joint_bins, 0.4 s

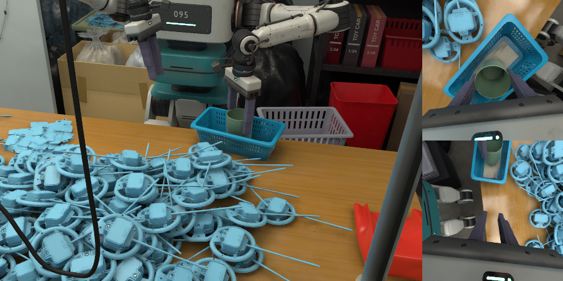R joints 121 32 -96 117 -64 74 7, 358 -30 205, 7 25 -97, 97 -25 0, 30. L joints 114 56 -114 120 100 -80 8, 390 237 79, 0 0 -100, -79 -61 0, 81. Torso joints 242. Camera 1611 334 749, -85 -13 -52, -17 99 3

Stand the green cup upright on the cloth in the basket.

128 128 128 128 128 128 128 60 127 128 128 128 127 128 128 190 128
